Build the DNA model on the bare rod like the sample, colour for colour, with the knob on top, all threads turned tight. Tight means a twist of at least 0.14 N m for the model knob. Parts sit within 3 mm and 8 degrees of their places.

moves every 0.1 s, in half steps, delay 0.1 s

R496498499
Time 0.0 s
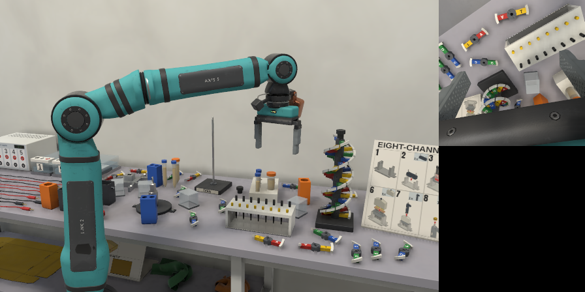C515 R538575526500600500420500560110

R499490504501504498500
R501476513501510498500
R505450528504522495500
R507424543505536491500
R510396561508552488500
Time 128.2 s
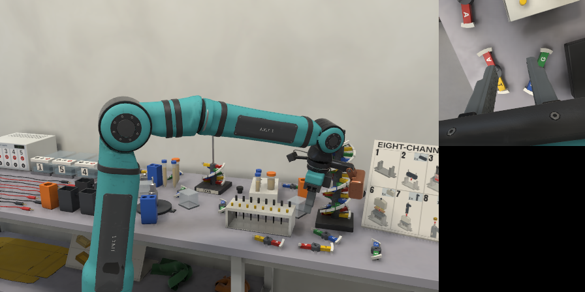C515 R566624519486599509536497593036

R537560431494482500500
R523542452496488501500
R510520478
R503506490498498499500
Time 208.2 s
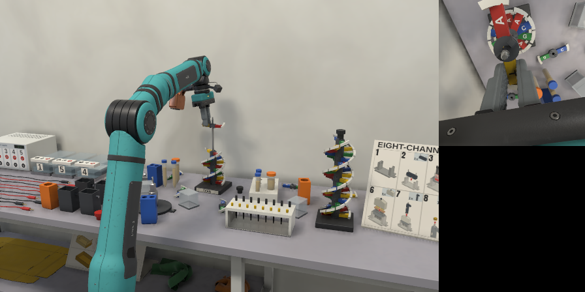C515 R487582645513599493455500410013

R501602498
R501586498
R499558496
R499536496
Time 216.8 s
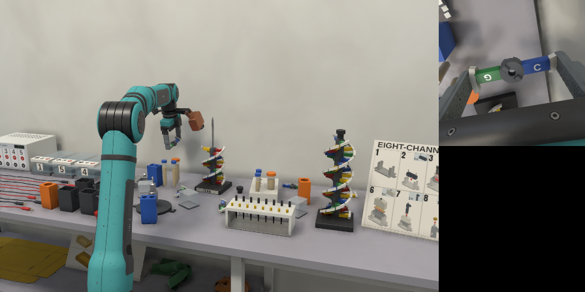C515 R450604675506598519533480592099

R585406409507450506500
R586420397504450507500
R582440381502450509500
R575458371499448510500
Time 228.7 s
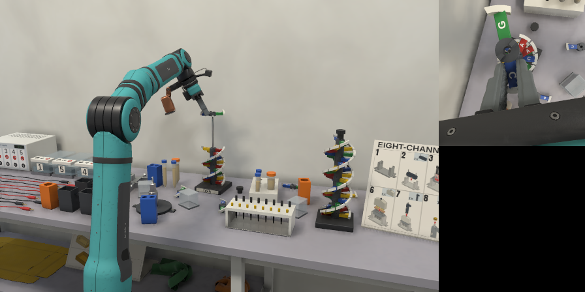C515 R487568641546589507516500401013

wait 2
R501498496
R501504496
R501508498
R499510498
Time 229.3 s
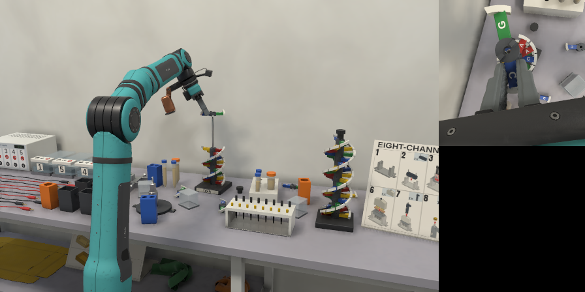C515 R487568641546589507516500401013

R499510498
R499510496
R501512496
R501512496
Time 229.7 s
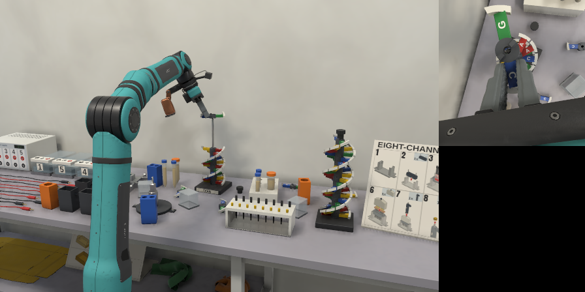C515 R487571641546589507516500401013

R501512498
hold
R501502498
hold
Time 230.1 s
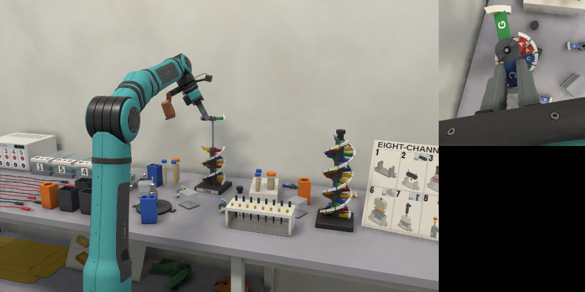C515 R487573641546589507516500401013

hold
hold
R501502496500498500500
R501506496
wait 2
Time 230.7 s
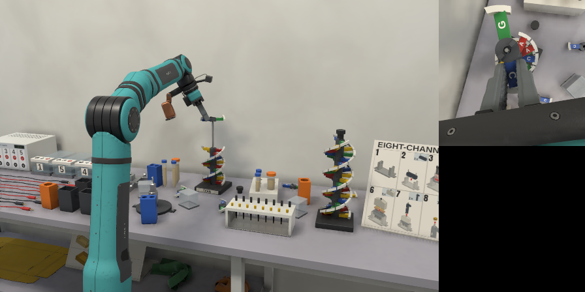C515 R487574641546589507516500401013

hold
hold
R499510498
R499524498
R499550498
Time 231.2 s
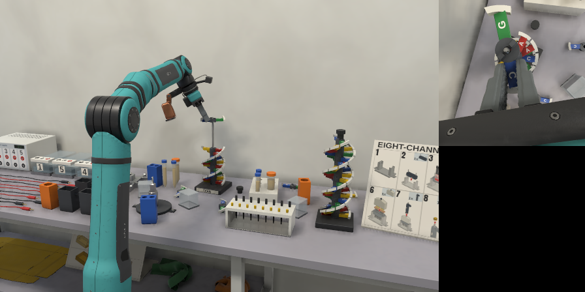C515 R487574641546589507516500401013

R501570496
R501590496500502500500
R501598496
R499590498
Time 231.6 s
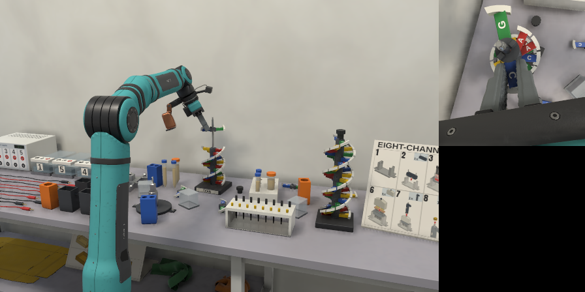C515 R487588641546589507516500401013

R499572496
R499546496
R501524496
R501508496
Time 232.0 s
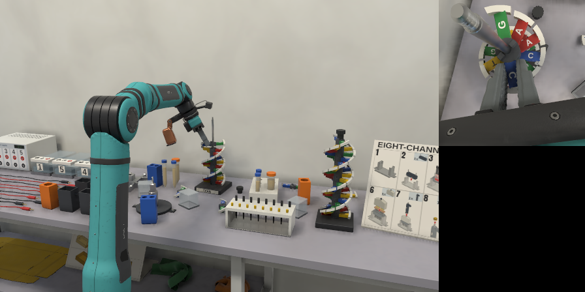C515 R487601641546588507516500401013

hold
hold
hold
R501498496500500500513
hold
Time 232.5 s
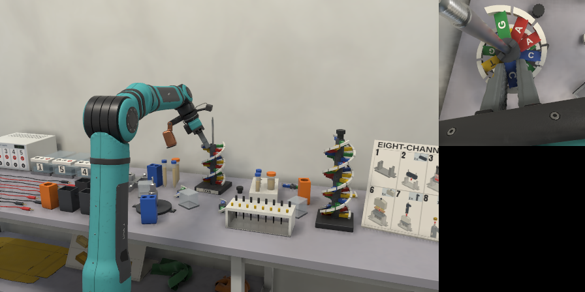C515 R487601641546589507516500401013

hold
R499496498
R497492497
R492482498
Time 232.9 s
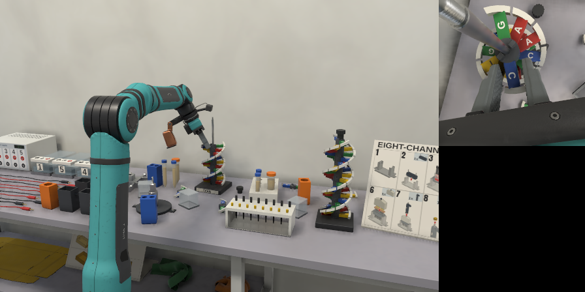C515 R487601641546589507516500401026

R485462496502500501500
R476436496504502499500
R470406496509504498504
R474380497515508498500
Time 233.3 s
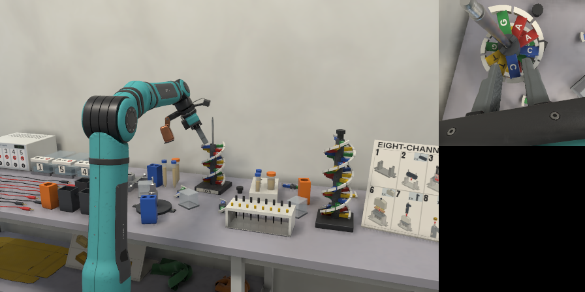C515 R484594640546588508515501401026

R491366495523510498507
R519362493530514498500
R552376485532518498504
R586400480529520500500
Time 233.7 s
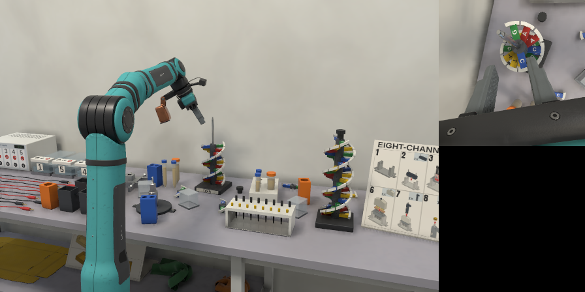C515 R484572640548586517509514401040

R618432472522520502500
R638464467516520502500
R649490464509518505500
R651510463505516505500
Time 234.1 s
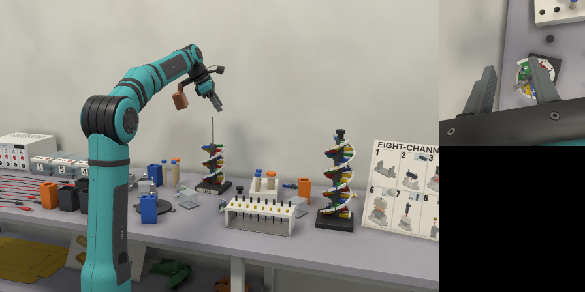C515 R504561636549584522496527404040

R652526461501514504503
R651540463499512504500
R647550463496512501500
R644560467494510500500
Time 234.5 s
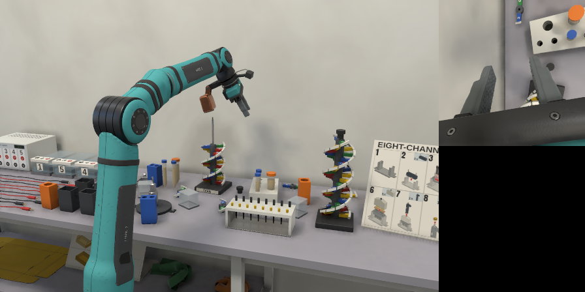C515 R530566629548586519487528405043

R639570470492512500500
R636578471492512500500
R633584474490512497500
R631588478490512497500
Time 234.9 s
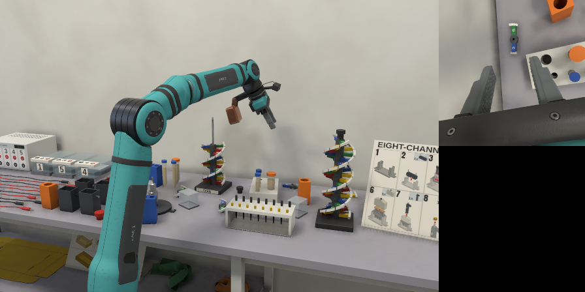C515 R555578624548587511481523405043

R626592478490512497500
R624594480490512499500
R624598480488510499500
R622598479487510501500
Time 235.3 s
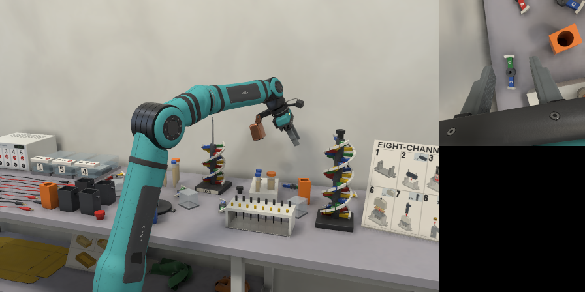C515 R578595620549587503474518405043

R620600479487510501500
R619598474489510501500
R615598473489508503500
R612594468489506503500
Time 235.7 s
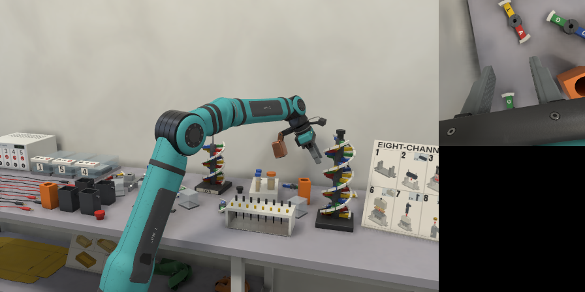C515 R602615616548588493468510406043

R600586467488502505500
R584572467489500503500
R562552471491498504500
R539532479493498502500
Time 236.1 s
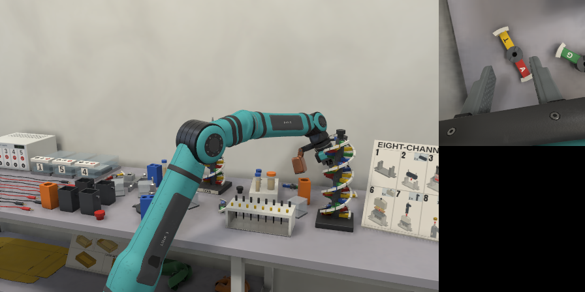C515 R618629610545588486467502406043

R520516489
R508504494498500499500
hold
hold
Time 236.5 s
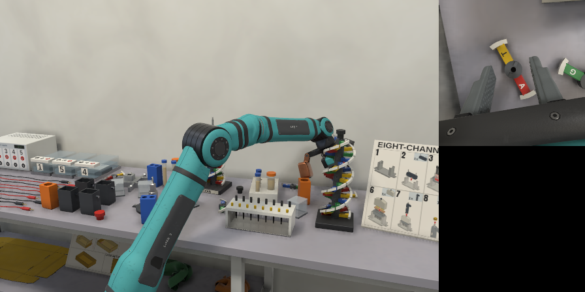C515 R621632609544588485467500405043

hold
hold
hold
R496498501
R493496502
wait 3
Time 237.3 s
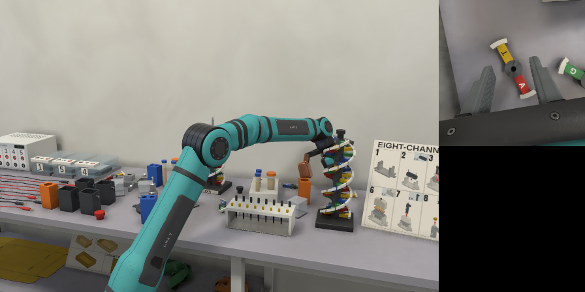C515 R620632609545588485467500406043

R498504501
R499514502
R499530502
R502542501
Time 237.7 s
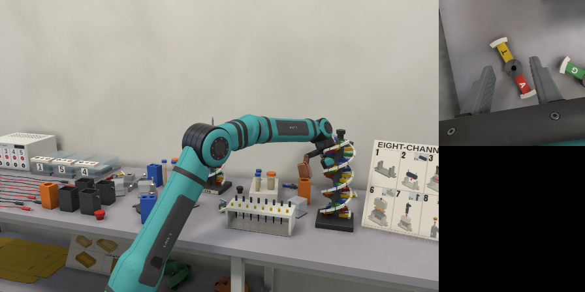C515 R621634609545588485467500406043

R502548501
R500548500
R498536501
R498522499
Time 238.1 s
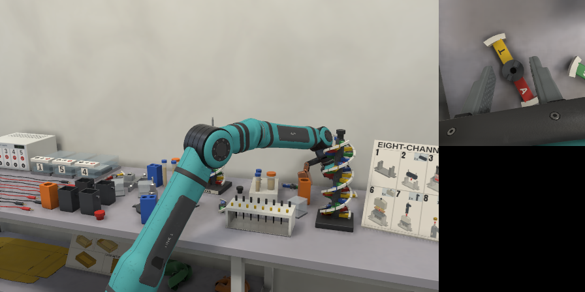C515 R621643609545588485467500406043

R498510499
R498502499
hold
hold
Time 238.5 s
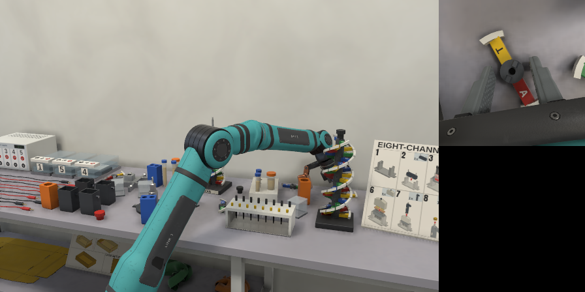C515 R621645609545588485467500406043

hold
R498496499500500500460
R498496499500500500460
R498496499500500500467
hold
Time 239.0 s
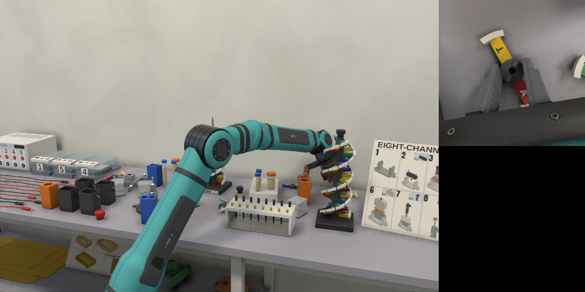C515 R621645609544588485467500406027

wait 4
R498488499
R498474499
R495452503
R486434506502500499500
R469420516505500497500
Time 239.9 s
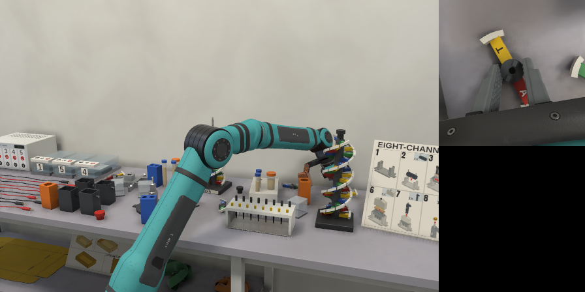C515 R621640610544588485467500405027

R447412527507498498500
R421410539507496498500
R398410547507492498500
R381412548505488497500
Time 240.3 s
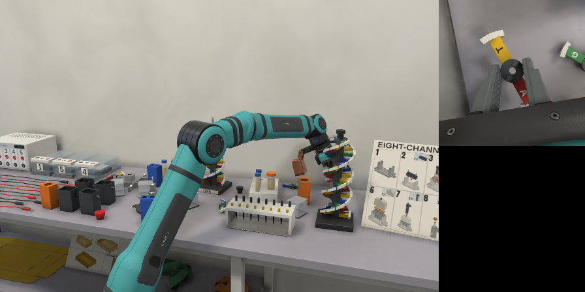C515 R614627614546588488468504405027

R372410544502484499500
R370408537500482500500
R366408534500480500500
R367408532498478501500
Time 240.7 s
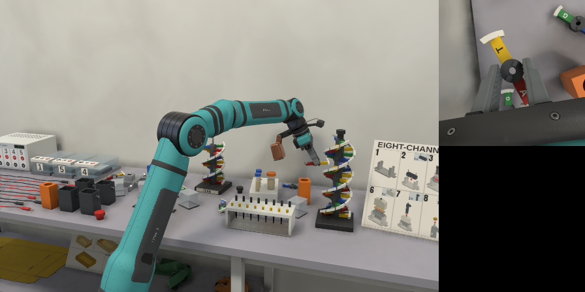C515 R593612622548588494476506403027

R365408530498476501500
R364408527498474501500
R365410525498472501500
R363408525498472501500
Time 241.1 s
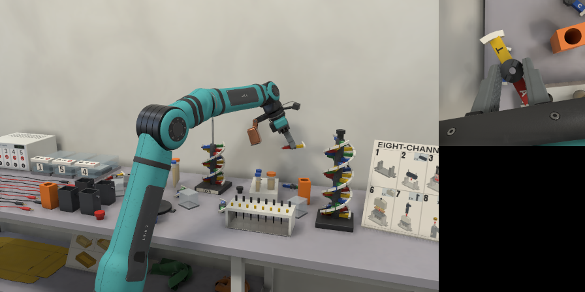C515 R569597628548588499490504401027

R363410525498472501500
R363412525498472501500
R361412522500472500500
R361414522499470502500
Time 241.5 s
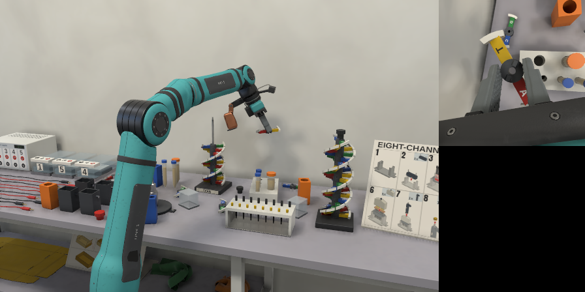C515 R545581632547588506508503400027

R359416522499470502500
R359422524499468502500
R357432523498468499500
R363454523498468499500
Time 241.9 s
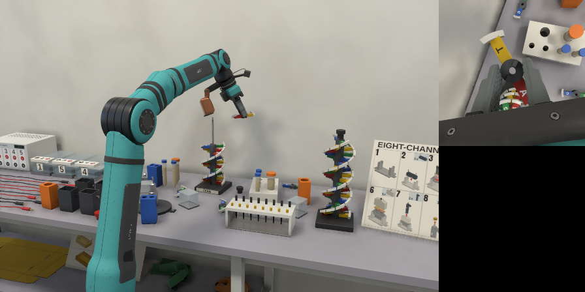C515 R521567637545588514525502403027

R374478522498470499500
R402508519498476499500
R430526514498482499500
R461532508
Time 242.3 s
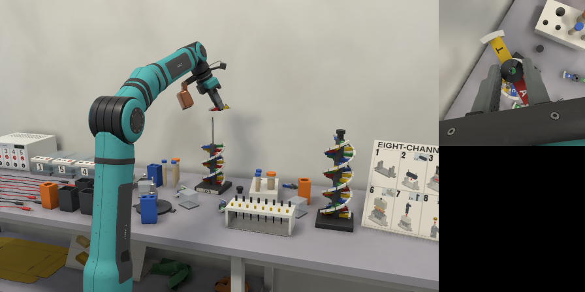C515 R498561641543588520542500409027

R482526504
R496514499
hold
hold
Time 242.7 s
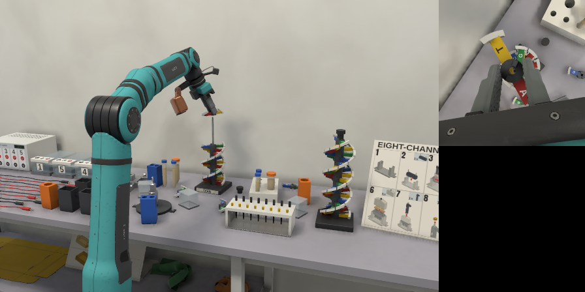C515 R493566643542588521546500411027

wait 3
R502498494
hold
R504498495
hold
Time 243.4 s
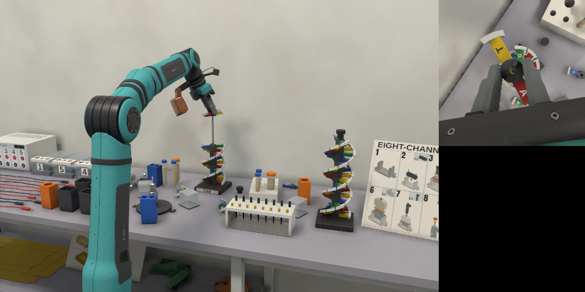C515 R494567642542588521546500411027

R501496496
hold
hold
R501500498
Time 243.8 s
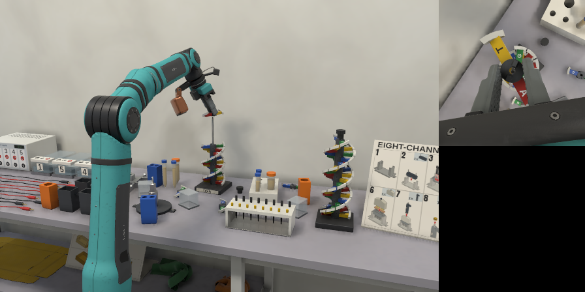C515 R494567642542588521546500411027

R499504498
R497508497
R497510497
R499510498
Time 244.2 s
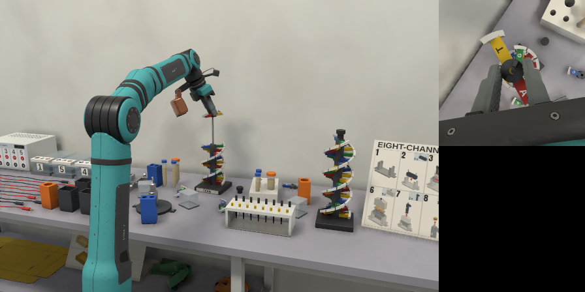C515 R493568642542588521546500411027

R499512498
R499512496
R499512496
R501510496
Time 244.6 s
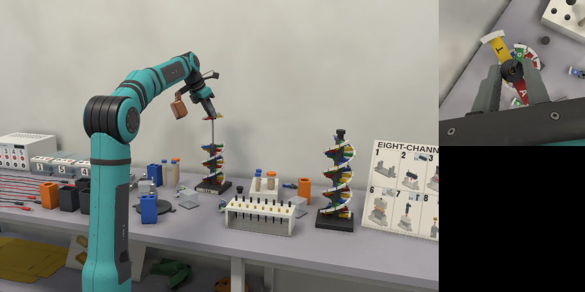C515 R493570642542588521546500411027

R501508498
hold
hold
hold
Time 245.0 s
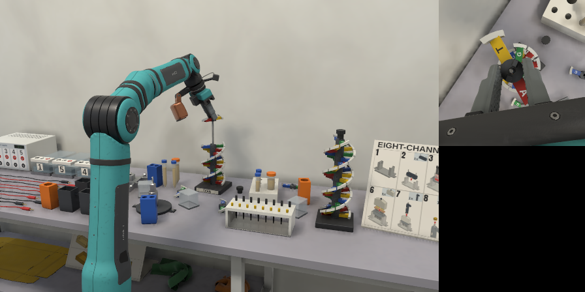C515 R493572642542588521546500411027

hold
R501502498
R501506498
R501506496
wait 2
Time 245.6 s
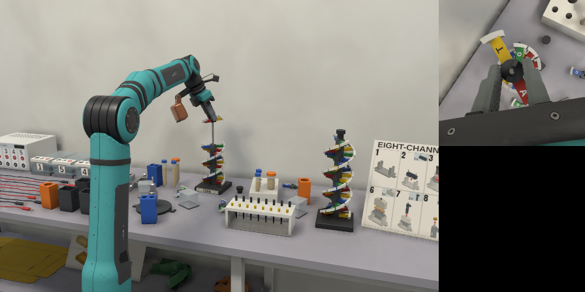C515 R493573642542588521546500411027

hold
R501508498
R501520498
R501544498
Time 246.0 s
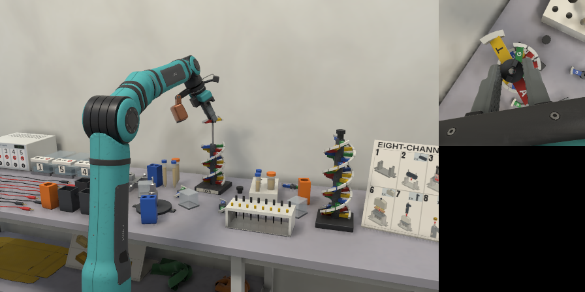C515 R493574642542588521546500411027

R501562496
R501580496
R501586496
R501578498
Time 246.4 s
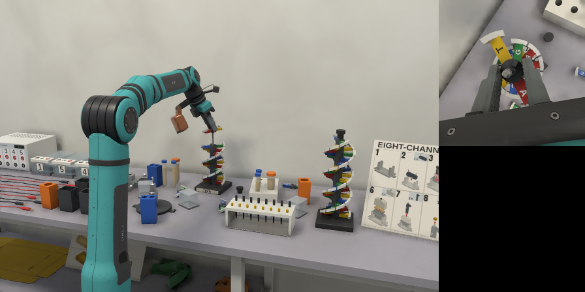C515 R493588642542588521546500411027

R501562496
R501538496
R501522496
hold
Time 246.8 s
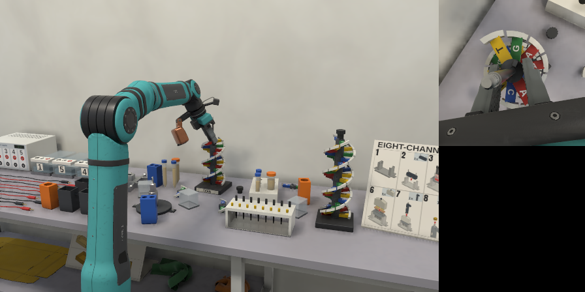C515 R493597642542588522546500411027

hold
hold
R501498498
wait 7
R501498498500500500513
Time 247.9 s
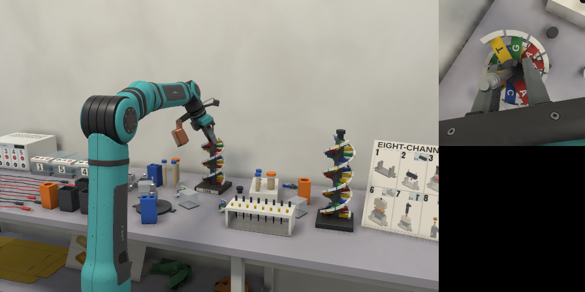C515 R493597642542588521546500411027

hold
hold
R499496496
R499494496
R493486494
